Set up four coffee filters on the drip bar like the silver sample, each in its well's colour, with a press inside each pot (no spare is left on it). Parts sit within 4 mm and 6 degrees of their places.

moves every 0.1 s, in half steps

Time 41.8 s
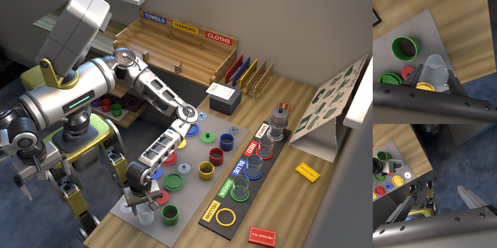C546 R401717399500600500428500431110e336684374 L461784418500600500406500466059e496734480

L502478499
L504454501
L518430499
L535414498e523452500
L558422498e530446510
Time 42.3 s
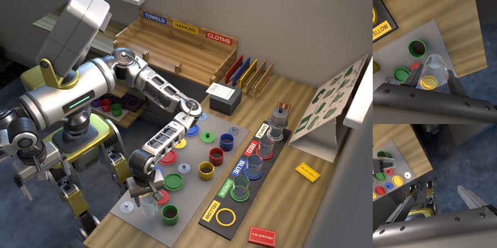C546 R401717399500600500428500431110e336684374 L466767418500600500406500466059e499727480

L579440498e536440523
L595462497500500500500e531454528
L601480495e523474529
L603496497e518484526
L603504497
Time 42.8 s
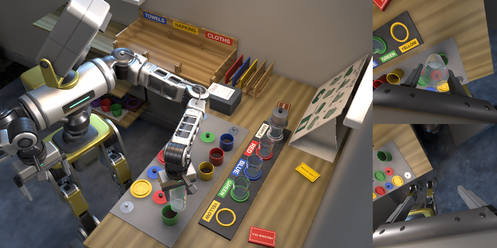C546 R401717399500600500428500431110e336684374 L493761417499600500406500466059e506717487

L603510497
L603514497
L603520497
L601526497
L593534498
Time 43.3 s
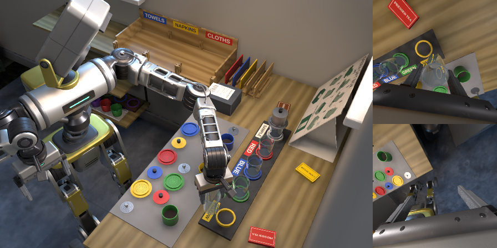C546 R401717399500600500428500431110e336684374 L521766417499600500406499466059e507715488

L582540497
L555542496
L529538498
L510528499
L502516499
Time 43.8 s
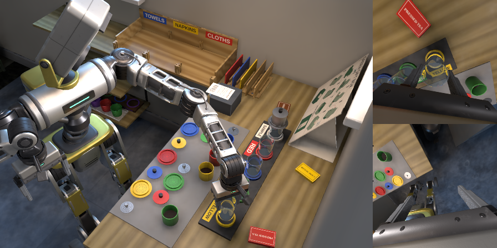C546 R401717399500600500428500431110e337684374 L532776416500600500406500466059e504718483

L498508499
hold
hold
hold
L501508502
L501518502
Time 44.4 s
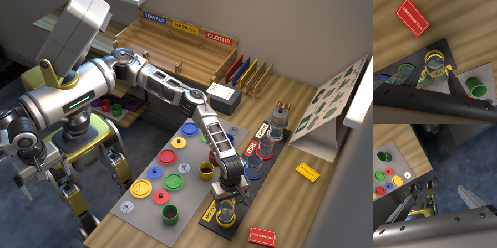C546 R401717399500600500428500431110e337684374 L531777416500600500406500466059e504718483

L500520500
L499516498
L500512500
L500512500
L500510500
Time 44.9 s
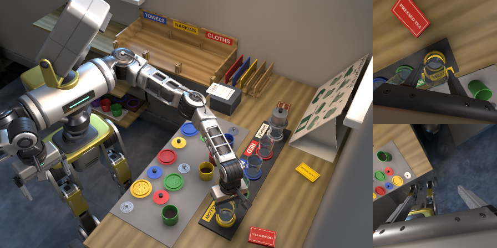C546 R401717399500600500428500431110e337684374 L532782416500600500406500466059e503720482

L500506500500500500515
hold
hold
hold
L498496501
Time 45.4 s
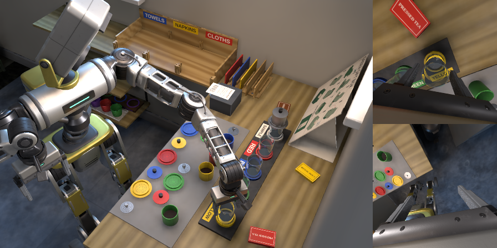C546 R401717399500600500428500431110e337684374 L532782416500600500406500466074e502721482

L498478501
L499458502
L493454511
L482462524500500500504
L464480548
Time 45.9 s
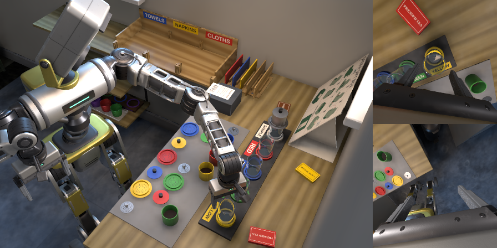C546 R400717399500600500428500431110e336684374 L529773419500600500406500466078e506718487

L448496570500500500505
L441508582
L436512588501500502505e520512594
L434514586e514506590
L434516586501500502508
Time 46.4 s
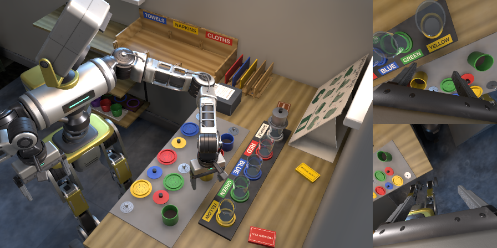C546 R401717399500600500428500431110e336684374 L513774440501600499406500466088e512722513

L434518588
L434516586
L434516586
L436516586
L436520586
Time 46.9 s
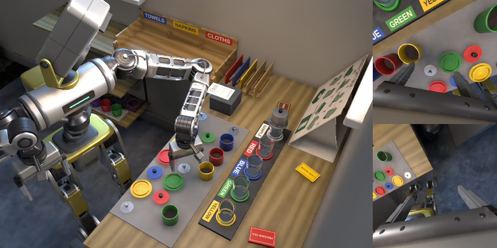C546 R401717399500600500428500431110e336684374 L495779464500600499406500466096e511723534

L434522586
L435524584
L440526578
L455530559
L471530538
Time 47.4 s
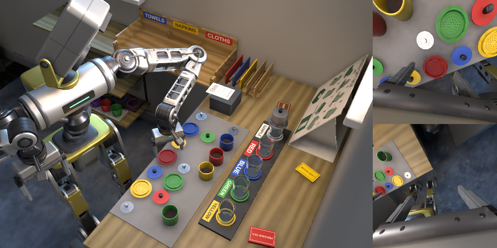C546 R400717399500600500428500431110e337684374 L479786484500600499406500466096e506721551

L487524519
L496518507
L500510500
hold
hold
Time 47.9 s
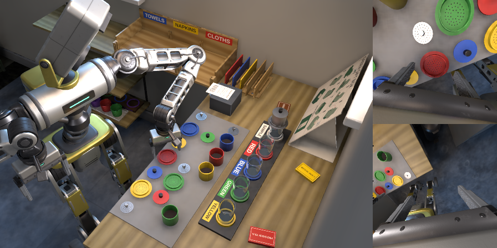C546 R401717399500600500428500431110e337684374 L477790487500600500406500466096e505721552

L502500499
L502502499
L500518500
L498534499e502508491
L499538498
L500530500499500498496
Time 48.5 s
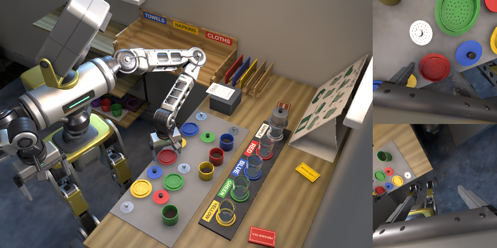C546 R401717399500600500428500431110e336684374 L477796486500600500406500466096e505723551

L499520502
L500510500500500500500
hold
hold
L500500500500500500483
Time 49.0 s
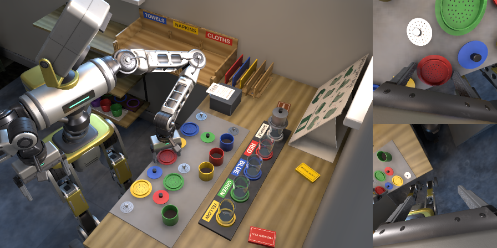C546 R401717399500600500428500431110e336684374 L477799487500600500406500466092e505724550

hold
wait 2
L502498499
L506484500
L517470501
L546460501
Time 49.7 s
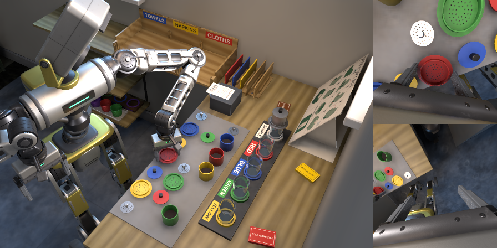C546 R401717399500600500428500431110e336684374 L479795487500600500406500466081e505722551

L577456500
L598458500
L605462502
L607466502
L607470502
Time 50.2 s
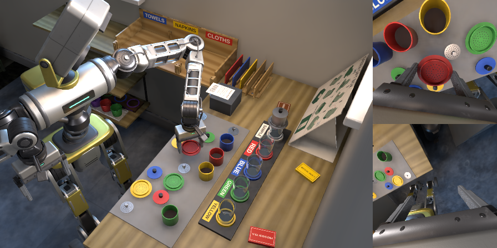C546 R400717399500600500428500431110e336684374 L504784487500600500406500466081e504712558

L609472501
L609470501
L609470501
L609472503
L609474501
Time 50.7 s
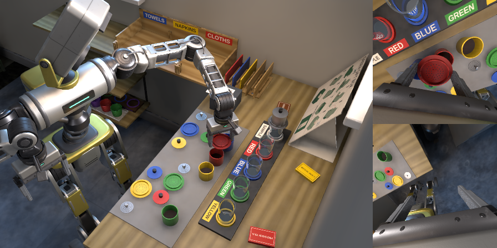C546 R401717399500600500428500431110e336684374 L534776488499600500406499466081e506712554

L609474501
L609474501
L609476503e522498441
L607482502e521500431
L602486501e519500422
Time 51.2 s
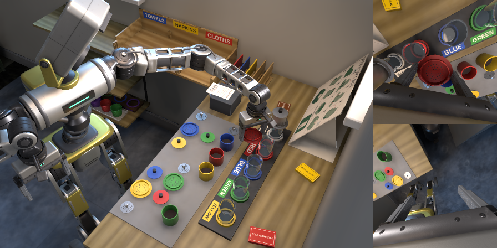C546 R401717399500600500428500431110e336684374 L564769489499600499406499466081e512713539

L582498501
L559508501
L532516501
L513516500
L502512501
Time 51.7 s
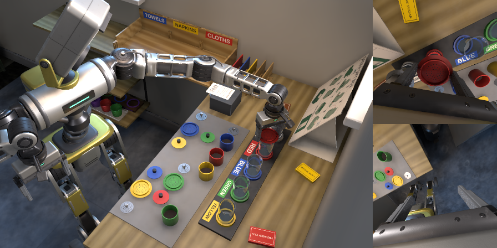C546 R401717399500600500428500431110e336684374 L577771489500600500406500466081e514714525

hold
hold
L500512500
L500524500
L499526498
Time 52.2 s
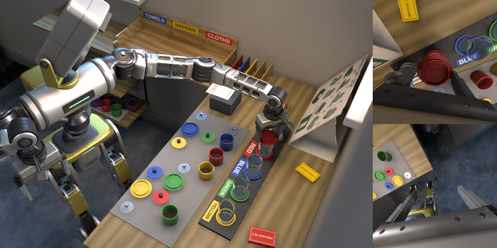C546 R401717399500600500428500431110e336684374 L577774490500600500406500466081e514715525

L499522498
L500514500
L500506500500500500513
hold
hold
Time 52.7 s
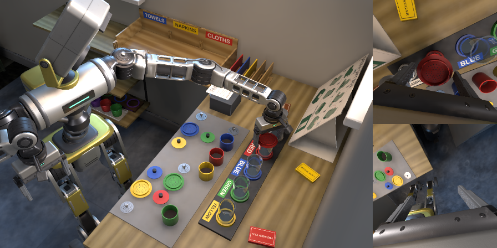C546 R401717399500600500428500431110e336684374 L577778490500600500406500466094e514716524

hold
L500496500
L500482500
L496466501500500500503
L483462507
L464468519
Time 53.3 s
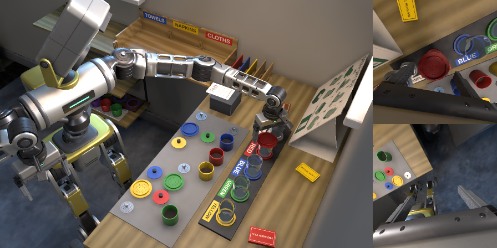C546 R401717399500600500428500431110e336684374 L575772490500600500406500466097e514714528

L439482533
L418492541
L409502544
L407510544
L407516544
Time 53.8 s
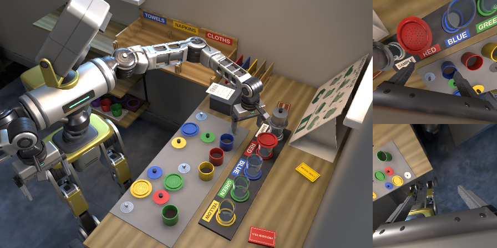C546 R400717399500600500428500431110e336684374 L554770500501600500406501466097e506711554

L407520544
L407522544
L407522544
L409524544
L409526544e457462544
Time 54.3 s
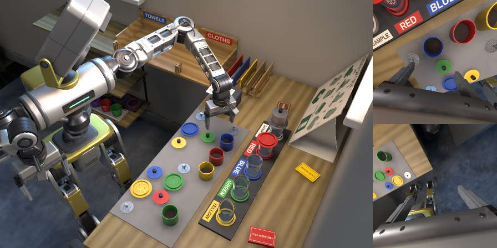C546 R401717399500600500428500431110e336684374 L529776512501600500406501466097e494699572

L411526543
L412526541
L414532542
L421534538
L443534527
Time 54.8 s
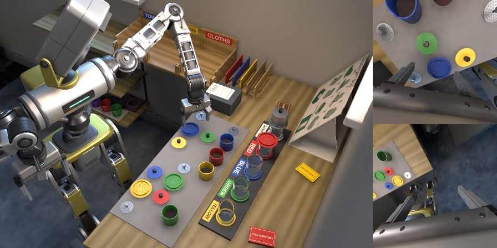C546 R400717399500600500428500431110e336684374 L505784523500600500406500466097e483689579

L467530516
L487524506
L496516501
L501508502
hold
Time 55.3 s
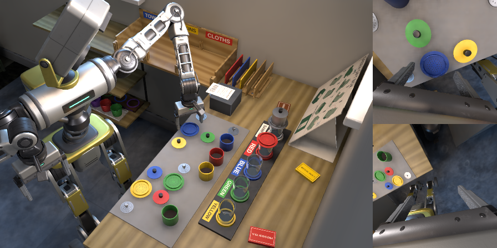C546 R401717399500600500428500431110e336684374 L500790525500600500406500466097e484689579

hold
hold
L500520500
L500538500
L501538502
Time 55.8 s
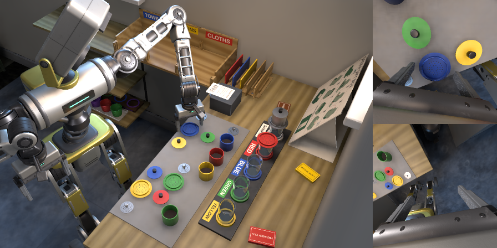C546 R401717399500600500428500431110e336684374 L501795525500600500406500466097e486691578

L501528502500500500495
L500518500
L500510500
hold
hold
